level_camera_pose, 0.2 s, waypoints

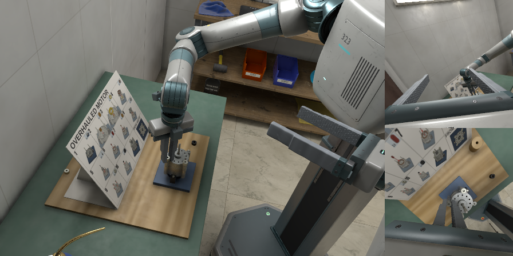R 28 836 746, 0 100 0, 88 0 47, 15. L 233 392 462, -76 7 65, 64 27 72, 128. Base. Camera 1783, 9 68 73, 99 -13 0
R507709436500600500588500547015 L558598365424507565564527572128 B500500500

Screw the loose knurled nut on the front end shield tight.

R507709437500600501589500546011
